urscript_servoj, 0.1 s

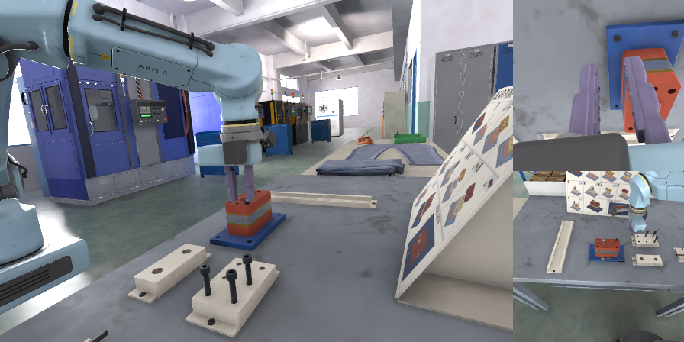R joints -71 -56 -113 84 -79 89 108, 216 -558 118, 0 0 -100, -14 99 0, 19. Torso joints 500. Camera -171 -785 237, 87 46 -18, 45 -89 -8
servoj([-1.2426, -0.9853, -1.9764, 1.4575, -1.3723, 1.5502, 1.8925])
rq_move(186)
set_torso([0.500])

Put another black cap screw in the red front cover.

servoj([-1.2079, -1.0057, -1.9739, 1.4252, -1.3936, 1.5695, 1.4637])
